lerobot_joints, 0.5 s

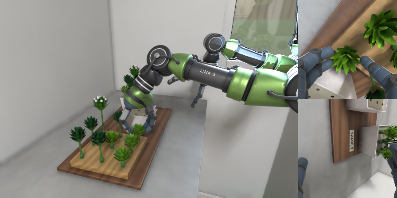R joints 6 -19 129 0 -106 0, 436 -257 945, 69 -7 -72, 71 -7 70, 126, tips 0 -75 146, 12 74 147, -12 74 147. L joints -29 21 79 -29 -71 -120, 607 -28 900, 6 -13 -99, 91 42 0, 42, tips 0 29 147, 12 -31 148, -12 -31 148. Torso joints 696. Base. Camera 539 500 1216, 5 -93 -37, -100 -6 0
{"right_j1.pos": 5.8, "right_j2.pos": -18.6, "right_j3.pos": 129.0, "right_j4.pos": 0.1, "right_j5.pos": -106.1, "right_j6.pos": -0.1, "right_grip.pos": 100, "right_thumb_x.pos": 0.0, "right_thumb_y.pos": -74.9, "right_thumb_z.pos": 145.6, "right_index_x.pos": 11.5, "right_index_y.pos": 73.7, "right_index_z.pos": 146.7, "right_middle_x.pos": -11.5, "right_middle_y.pos": 73.7, "right_middle_z.pos": 146.7, "left_j1.pos": -29.2, "left_j2.pos": 20.9, "left_j3.pos": 78.8, "left_j4.pos": -29.0, "left_j5.pos": -70.7, "left_j6.pos": -120.3, "left_grip.pos": 34, "left_thumb_x.pos": 0.0, "left_thumb_y.pos": 29.0, "left_thumb_z.pos": 146.9, "left_index_x.pos": 11.5, "left_index_y.pos": -30.5, "left_index_z.pos": 147.8, "left_middle_x.pos": -11.5, "left_middle_y.pos": -30.7, "left_middle_z.pos": 147.9, "t1.pos": 696.1, "forward.pos": 0.0, "left.pos": 0.0, "turn_left.pos": 0.0}

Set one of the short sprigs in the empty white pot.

{"right_j1.pos": 5.8, "right_j2.pos": -18.5, "right_j3.pos": 129.0, "right_j4.pos": 0.1, "right_j5.pos": -106.1, "right_j6.pos": -0.1, "right_grip.pos": 100, "right_thumb_x.pos": 0.0, "right_thumb_y.pos": -74.8, "right_thumb_z.pos": 145.6, "right_index_x.pos": 11.5, "right_index_y.pos": 73.6, "right_index_z.pos": 146.8, "right_middle_x.pos": -11.5, "right_middle_y.pos": 73.6, "right_middle_z.pos": 146.8, "left_j1.pos": -29.2, "left_j2.pos": 20.9, "left_j3.pos": 78.6, "left_j4.pos": -29.0, "left_j5.pos": -70.6, "left_j6.pos": -120.2, "left_grip.pos": 19, "left_thumb_x.pos": 0.0, "left_thumb_y.pos": 20.8, "left_thumb_z.pos": 146.6, "left_index_x.pos": 11.5, "left_index_y.pos": -23.5, "left_index_z.pos": 148.4, "left_middle_x.pos": -11.5, "left_middle_y.pos": -23.7, "left_middle_z.pos": 148.9, "t1.pos": 696.0, "forward.pos": -0.2, "left.pos": 0.0, "turn_left.pos": 0.0}
